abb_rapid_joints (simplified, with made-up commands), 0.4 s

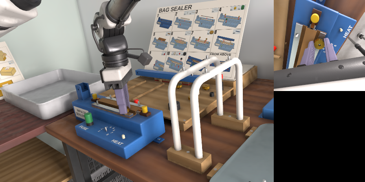R joints 68 107 -106 136 -88 67 129, 573 -23 62, 0 0 -100, -90 -43 0, 24. Torso joints 661. Base. Camera 113 -474 328, 71 62 -33, 60 -78 -15
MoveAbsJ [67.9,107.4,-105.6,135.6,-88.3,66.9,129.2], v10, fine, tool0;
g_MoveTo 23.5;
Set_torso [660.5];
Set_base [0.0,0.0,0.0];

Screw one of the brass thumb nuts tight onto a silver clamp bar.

MoveAbsJ [67.6,107.5,-105.7,135.4,-88.1,66.9,135.8], v10, fine, tool0;
g_MoveTo 37.8;
Set_base [0.0,-0.1,0.0];
